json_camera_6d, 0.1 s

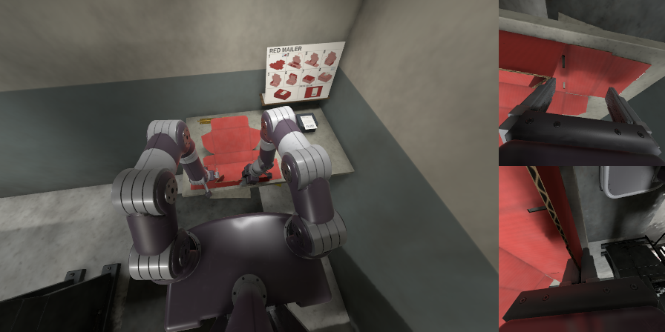R -37 87 902, -49 48 73, 14 87 -48, 7. L -224 55 908, -6 5 100, -99 12 -7, 94. Base. Camera 858, 0 -51 -86
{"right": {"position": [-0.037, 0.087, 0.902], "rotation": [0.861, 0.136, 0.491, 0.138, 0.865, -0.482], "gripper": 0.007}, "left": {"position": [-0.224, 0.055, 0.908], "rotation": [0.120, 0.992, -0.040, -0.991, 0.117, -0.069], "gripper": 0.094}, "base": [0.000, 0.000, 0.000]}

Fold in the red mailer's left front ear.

{"right": {"position": [-0.037, 0.088, 0.902], "rotation": [0.859, 0.138, 0.492, 0.140, 0.862, -0.487], "gripper": 0.000}, "left": {"position": [-0.198, 0.064, 0.903], "rotation": [0.119, 0.992, -0.040, -0.991, 0.117, -0.066], "gripper": 0.094}, "base": [0.000, 0.000, 0.000]}
